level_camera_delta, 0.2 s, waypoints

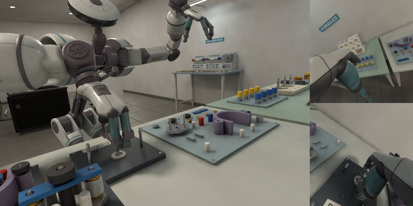R -112 204 431, 2 100 -2, 60 -3 -80, 22, tips 24 28 134, 25 87 135, 8 54 92. L 248 -106 1103, 0 100 0, -83 0 55, 119, tips 22 14 152, 30 -130 154, 6 -130 154. Camera 241, -2 23 97, 100 7 0

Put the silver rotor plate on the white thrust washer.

R500460500500500500501t500500500i500500500m500500501 L500500500
